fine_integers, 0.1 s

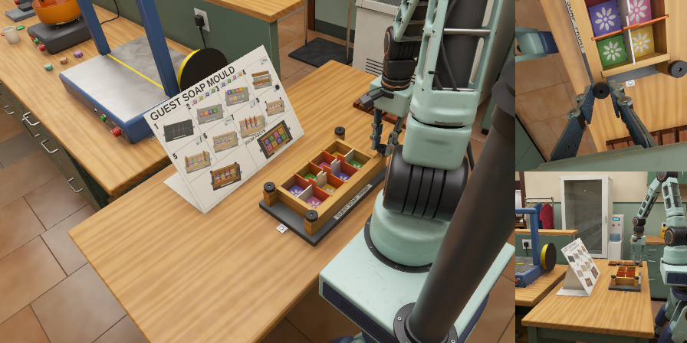R 240 -269 104, 0 2 -100, 100 0 0, 28. Base. Camera -111 434 774, 56 -44 -70, -69 -72 -10
24018,-26938,10444,-22103,-22132,-272,2775,0,0,0

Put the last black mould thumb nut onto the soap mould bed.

24005,-26876,9895,-22104,-22140,-250,2357,-14,-13,0
